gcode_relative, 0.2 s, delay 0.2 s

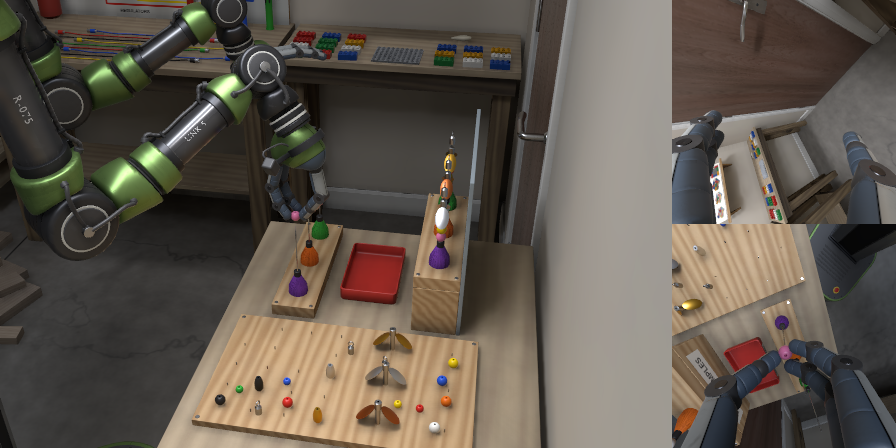R 489 -161 176, -3 4 -100, -64 77 5, 5, tips 0 -12 146, 12 14 148, -12 7 146. L 642 221 226, 83 0 -56, -56 0 -83, 126, tips 0 75 145, 12 -74 147, -12 -74 147. Base. Camera 126 -1176 826, 33 78 -53, 92 -40 -1

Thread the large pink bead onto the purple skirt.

T1 G91 G1 X0.1 Y0.0 Z-3.6 A0.0 B0.0 C0.0 S0.0
